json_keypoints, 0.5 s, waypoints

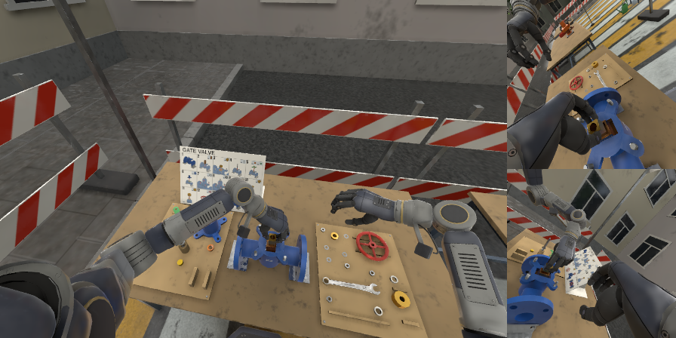R 475 -201 1048, 18 42 -89, 34 82 46, 40, tips 15 19 125, 21 74 126, 4 75 125, -12 75 122, -27 77 109. L 428 -3 932, -3 1 -100, -4 100 1, 19, tips 15 -28 124, 24 -61 125, 6 -62 125, -10 -43 56, -22 -41 51. Base. Camera 114 13 1564, 70 12 -70, 17 -99 0
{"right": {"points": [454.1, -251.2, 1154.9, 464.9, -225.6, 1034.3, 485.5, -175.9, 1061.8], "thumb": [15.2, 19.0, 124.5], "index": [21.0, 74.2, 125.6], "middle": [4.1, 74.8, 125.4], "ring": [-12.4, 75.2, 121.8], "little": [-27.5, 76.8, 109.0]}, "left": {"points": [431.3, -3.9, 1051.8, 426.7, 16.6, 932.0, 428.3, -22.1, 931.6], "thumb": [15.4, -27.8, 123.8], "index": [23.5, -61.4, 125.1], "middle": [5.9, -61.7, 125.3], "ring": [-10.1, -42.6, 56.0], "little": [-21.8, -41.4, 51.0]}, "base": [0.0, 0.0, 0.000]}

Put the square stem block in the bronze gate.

{"right": {"points": [454.2, -251.2, 1154.9, 465.0, -225.6, 1034.3, 485.5, -176.1, 1061.7], "thumb": [15.1, 18.7, 124.8], "index": [21.0, 74.1, 125.7], "middle": [4.0, 74.5, 124.9], "ring": [-12.5, 75.3, 121.7], "little": [-27.5, 77.0, 108.8]}, "left": {"points": [436.9, -9.9, 1047.7, 427.0, 10.8, 929.3, 428.0, -13.3, 927.5], "thumb": [16.9, -46.3, 117.9], "index": [21.9, -51.4, 121.8], "middle": [5.3, -53.1, 121.1], "ring": [-10.2, -42.9, 55.9], "little": [-21.3, -41.3, 50.9]}, "base": [-0.1, -0.1, 0.000]}
